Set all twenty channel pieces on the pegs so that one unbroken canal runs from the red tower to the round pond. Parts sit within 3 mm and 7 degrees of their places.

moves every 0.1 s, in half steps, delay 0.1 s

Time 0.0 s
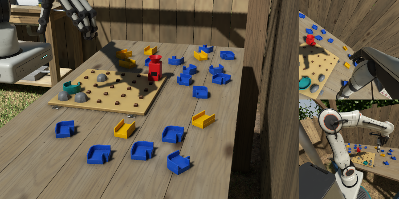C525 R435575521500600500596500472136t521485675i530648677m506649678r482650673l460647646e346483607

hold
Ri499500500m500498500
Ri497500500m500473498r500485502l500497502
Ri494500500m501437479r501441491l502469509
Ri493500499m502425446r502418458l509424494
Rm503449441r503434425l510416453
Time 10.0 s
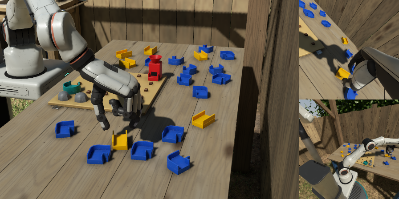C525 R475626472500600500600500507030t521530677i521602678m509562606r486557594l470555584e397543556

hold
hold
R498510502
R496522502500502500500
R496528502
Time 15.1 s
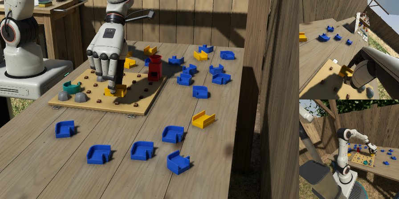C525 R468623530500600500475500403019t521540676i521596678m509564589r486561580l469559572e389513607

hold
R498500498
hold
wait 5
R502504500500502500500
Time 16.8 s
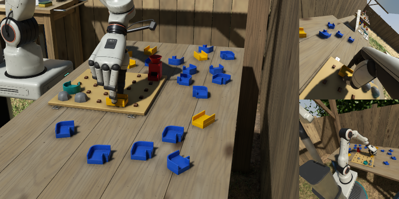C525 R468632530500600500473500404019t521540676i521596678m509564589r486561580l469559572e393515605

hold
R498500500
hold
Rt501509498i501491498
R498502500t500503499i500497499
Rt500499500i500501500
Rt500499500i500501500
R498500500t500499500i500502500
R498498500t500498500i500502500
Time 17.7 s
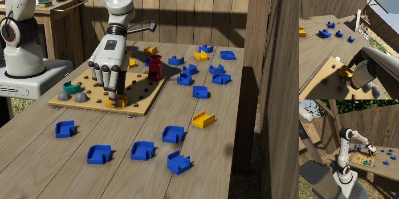C525 R468632530500600500473500404022t521537676i521597678m509564589r486561580l469559572e394515605

R500492500t500494500i500505500m500499503r500499502l500499502
R500474500i500504500m500499508r500500505
R508458498500496500500t501496500i500502500m500499508r500498505l501498507
R545454482500476500500m500500509r500497509l501498505
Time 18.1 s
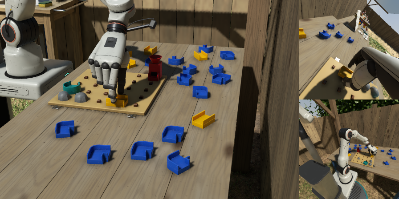C525 R469627530500600500475500403029t521532676i521602678m509563596r486560584l469557576e392514606

R588458464500456500500m500500508l500499503
R611468451500446500500m500498505r500499507l501498504
R619480450500444498500m499500503r500500503
R625488448498442498500m499500502r500500502l501499503
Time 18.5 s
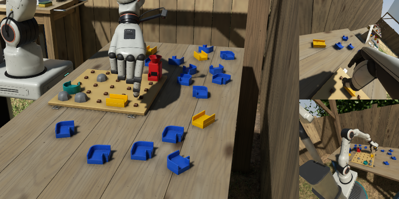C525 R491621521499600501512501401029t521531676i521602678m509561604r486557593l470555582e400518600

R625492448498442496500l500500502
R619496450498444496500l500501502
R617498450498446494500
R611504451498450494500
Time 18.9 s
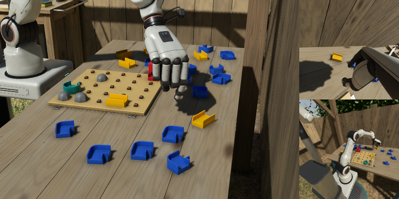C525 R518620510498600501552502415029t521531676i521602678m508561605r486557593l470555584e414529589

R602508455498452494500
R578518466498462494500
R541530480498480494500
R516524493498492494500
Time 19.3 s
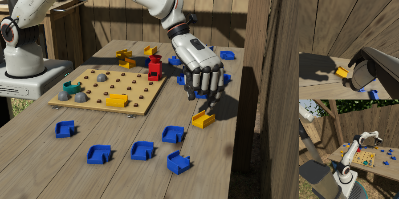C525 R534624502498600501573502431029t521531676i521602678m508561605r486557593l470555584e423541580

R504510498
hold
hold
hold
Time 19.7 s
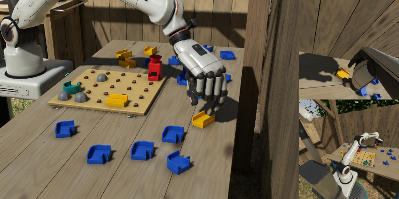C525 R536626502500600500574500433029t521531676i521602678m508561605r486557593l470555584e424543579

R500510500500502500500
R500522498
R500532500
R498534500
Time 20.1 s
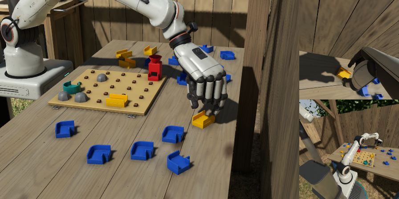C525 R536630501500600500573500432029t521531676i521602678m508561605r486557593l470555584e425544579

R498526502
R498514502
R498504502
hold
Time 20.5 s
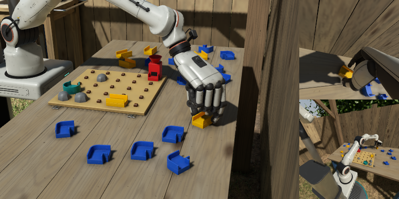C525 R536635502500600500573500432029t521531676i521602678m508561605r486557593l470555584e425546578

hold
R500500500t500502500i500497500
Rt500505500i500495500
R498502502i500495500
Rt500504500i500495500
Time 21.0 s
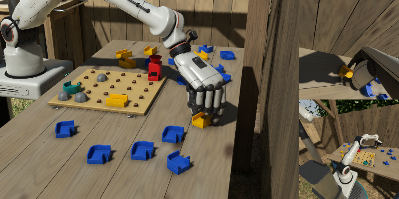C525 R536635501500600500573500432025t522535676i522599678m508561605r486557593l470555584e426546578

R498500502t500503500i500495500
R498496500t500503500i500495500
R498482500t500499500i500499500
R494462504500504500500t500504499i500495498m500500499r500500499l500500499
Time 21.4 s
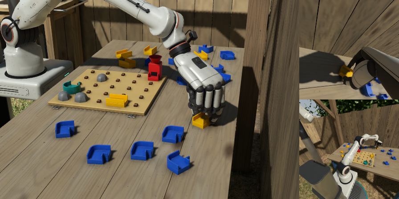C525 R536635501500600500573500432020t522537677i522596679m508561605r486557593l470555584e426546578

R475440519500520500500t501509498i501490497m500500496r500500496l501501496
R450432536500538500500t501513497i501488497m500500495
R434444547500550500500m500500495r500500496l501501496
R425468550500554500500m500500496r500500496l501501497
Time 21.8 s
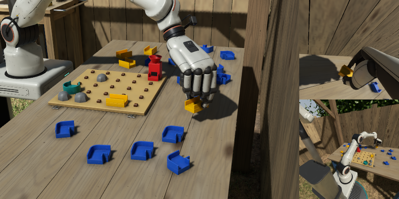C525 R527622508501600500554500416019t522538676i522594678m509562599r486557589l470556580e418534586

R419482556500558502500m500500496r500500496l500501497
R409484561500564504500m500500496r499501496l500501497
R401484567502570504500m500500496r499501496l500501497
R398488569502570504500m500500496r500501496l500501497
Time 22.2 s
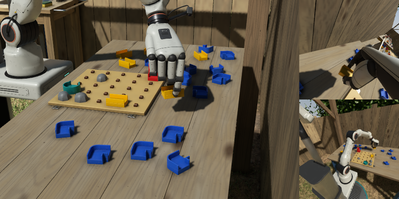C525 R510619519502600500516499401019t522538676i522594678m509562595r486558585l470558576e412525595

R396490571502572504500m500501496r500501496l500501497
R398494569504570506500
R394496571504572506500m500502498r499502498
R396496569504572504500
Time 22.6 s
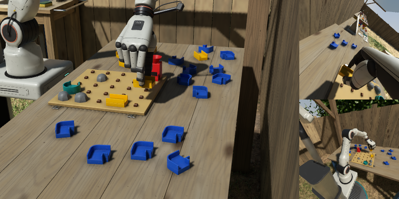C525 R488617534503600499462500407019t522538676i522594678m509563590r486559580l469559573e404519604

R396496569504572504500
R396498569504572504500
R398502569506572504500
R394502571506572504500
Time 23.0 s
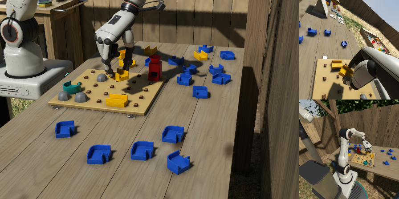C525 R463616551503600498416501446020t522538676i522594678m509564589r485560580l469559573e396515608

R394504569504572504500
R394504569504572504500
R399508567506570504500
R401512567506570504500
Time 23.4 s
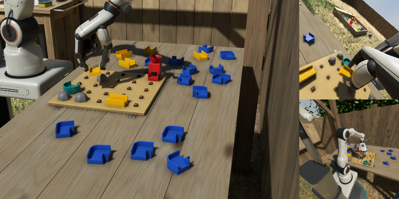C525 R441617566502600498400502496020t522538676i522594678m509564589r485560580l469559573e386512611

R417518556504558502500
R450526532504534502500
R481526513504514502500
R496514504504506504500
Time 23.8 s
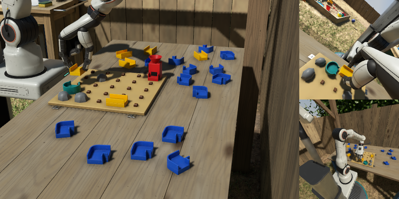C525 R430622574501600499403501524020t522538676i522594678m509564589r485560580l469559573e380510613

R498502502502502502500
hold
hold
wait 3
R502508498
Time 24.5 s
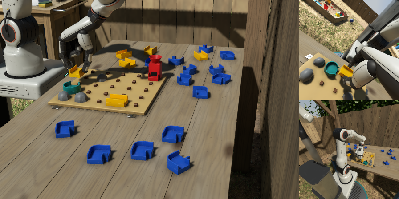C525 R429623574500600500403500525020t522538676i522594678m509564589r485560580l469559573e381511612

R502518496500498500500
R500526496
R500528498
R498526498
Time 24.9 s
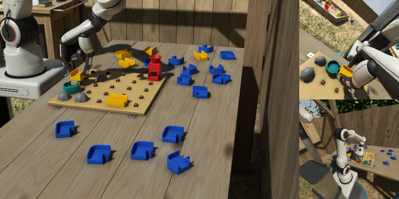C525 R430626573500600500403500524020t522538676i522594678m509564589r485560580l469559573e383511611

R498522498
R498516498
R500512500
R500506500
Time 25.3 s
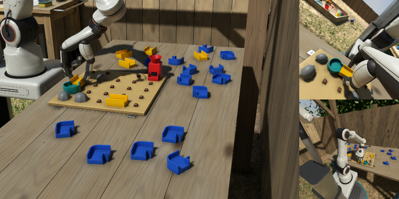C525 R430632573500600500403500524020t522538676i522594678m509564589r485560580l469559573e386512609

hold
Rt500511498r500502499
hold
Rt500508498i501492498r500501500
R498502500t500503499i500497499r500499500
Rt500499500i500501500
Rt500499500i500501500
R500500500t500498500i500502500
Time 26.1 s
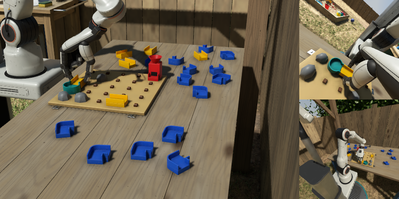C525 R430632573500600500403500524022t521536676i521596678m509564589r486560580l469559573e386512609

R500498500t500498500i500502500
R500494500t500497500i500504500
R498478500m500499503r500499502l500499502
R504460508500496500500t500497500i500503500m500499508r500499505
R526452541500476500500m500499508r500499505l501498507
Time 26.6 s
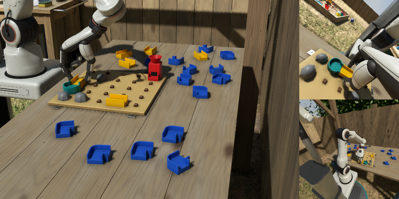C525 R430629573500600500403500524027t521533676i521600678m509563592r486559581l469558574e384511611

R552456579500456500500m500500509r500498509l501499504
R567468601500446500500m500500503
R573480608500444500500m500500503r500499506l500500502
R575490610500444500500m500500503
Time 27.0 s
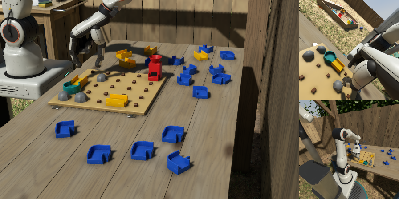C525 R440621587500600499400500496029t521532676i521602678m509563601r486557590l469557579e383511615

R575494610502444500500r500500502l500500502
R574498612502444500500m500500503l500500502
R573504610502444498500r500500501l500500502
R573510608504444498500m500500502l501500502
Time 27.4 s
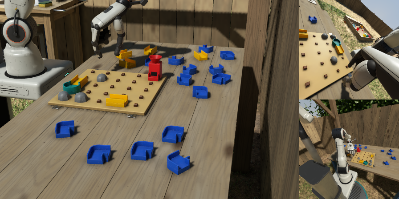C525 R458620614499600499413499451029t521532676i521602678m509562604r486557593l469557582e393513624

R565514595504448498500
R543524564502466498500l501499501
R518530531502484498500l500499501
R506520508l500499501
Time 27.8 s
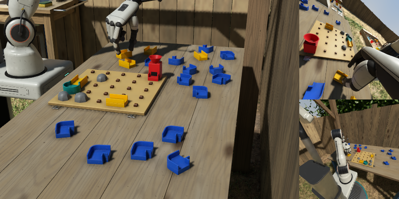C525 R470624631499600498432498426029t521532676i521602678m509562605r486557594l470556583e401517631

hold
R498500498
R498500498502498498500
hold
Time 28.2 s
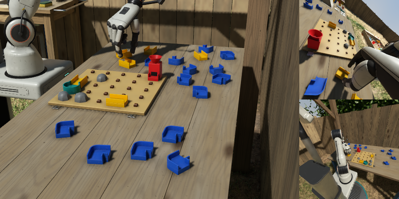C525 R471626632500600500433499425029t521532676i521602678m509562605r486557594l470556584e401517631

R498498498
hold
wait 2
R498498496
hold
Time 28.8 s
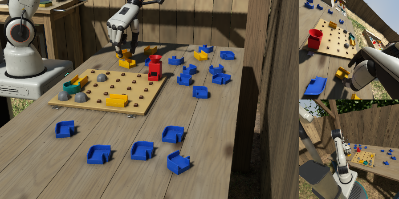C525 R471626632500600500434500425029t521532676i521602678m509562605r486557594l470556584e400517630

hold
hold
R500510496500502500500t500499500i500501500
R502522494500504500500
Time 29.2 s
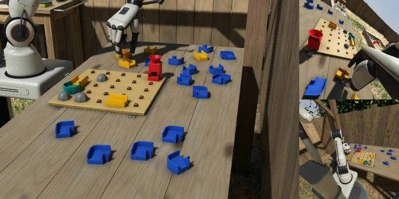C525 R471626631500600500434500425029t521532676i521602678m509562605r486557594l470556584e400517630

R500530494
R500528496
R498522498i500499500
R498514498
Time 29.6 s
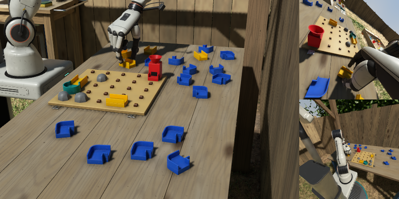C525 R471633631500600500433500426030t521531676i522603678m509562605r486557594l470556584e404518631

hold
hold
R498498500
hold
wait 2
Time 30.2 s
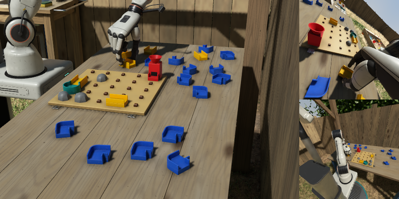C525 R471634631500600500433500426030t521531676i522602678m509562605r486557594l470556584e404518631

R498500498t500504500i499496500
hold
R498500498i500496500
R498502498t500503500i500496500
Ri500496500
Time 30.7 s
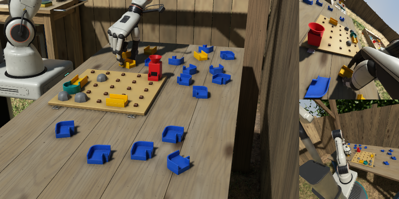C525 R471635631500600500433500426024t521535676i521598678m509562605r486557594l470556584e404519631

Rt500503500i500496500
Ri500495500
R498494500t500499500i500499500
R498480500t500504500i500495499m500500499r500500498l501500499
R496462496500504500500t501509498i501491497m500499495r500500496l501501496
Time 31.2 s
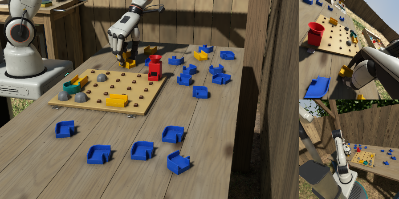C525 R471634631500600500433500426022t521536676i521595678m509562605r486557594l470556584e404518631

R483442481500516500500t501512497i501489497r500500496
R466430462500532500500m500500495r500500496l501501496
R447440439500548500500t501512498i502489498m500500495r500500496l501501497
R432462422500558500500m500500496r500500496l500501497
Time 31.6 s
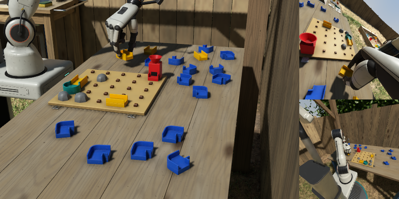C525 R468623627500600500424500435019t521537676i521594677m509562600r486557589l470557580e398516628

R424480414500560502500m500500496r500501496l500501497
R422488412500562502500m500500496r500501496l500501497
R422494412500562502500m500500496r499501496l500501497
R422500412500560504500i501488497m500501496r499501497l500501497
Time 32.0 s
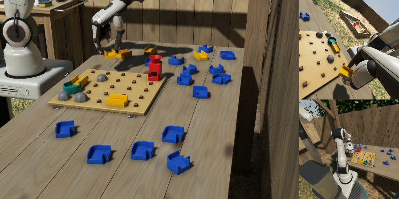C525 R452617610501600501403501474019t522538676i522594678m509562594r486558584l470558575e387512620

R424508414498558504500
R428514420498556502500m500502498r500502498
R452524450498538502500
R479528479498516502500
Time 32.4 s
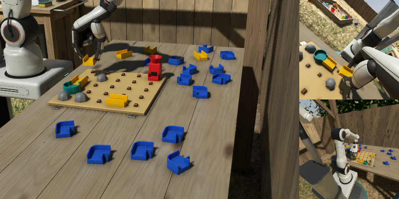C525 R435619590501600501402501522020t522538676i522594678m509564590r486559580l469559573e379510615

R494520494r499502499
R498506498
hold
hold
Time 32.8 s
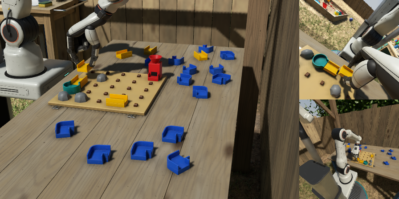C525 R434623589501600500403501525020t522538676i522594678m509564589r485561580l469559572e380510615

hold
hold
hold
hold
hold
R500500500
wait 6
R498506500
R500514500
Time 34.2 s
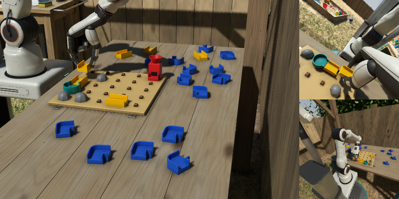C525 R434623589500600500403501525020t522538676i522594678m509564589r485561580l469559572e380510615

R500524500
R498528498
R498526498
R498522498
